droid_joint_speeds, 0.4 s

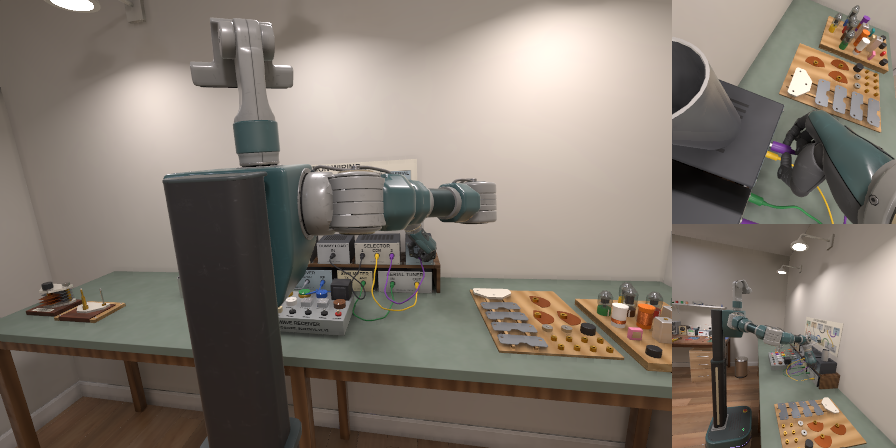R joints 79 48 -91 80 59 -81 140, 645 -306 142, 34 28 -90, -7 -94 -32, 0, tips 13 37 104, 18 60 108, 6 46 62, -10 43 56, -22 42 51. Torso joints 767. Base. Camera -482 -244 529, 96 20 -21, 19 -98 -6

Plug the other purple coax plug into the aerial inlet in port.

[-0.01, -0.02, 0.00, -0.01, -0.01, 0.00, 0.02, 1.00, 0.000, 0.000, 0.000, 0.000, 0.000, 0.000, 0.000, 0.000, 0.000, 0.000, 0.000, 0.000, 0.000, 0.000, 0.000, 0.000, 0.000, 0.000, 0.002]
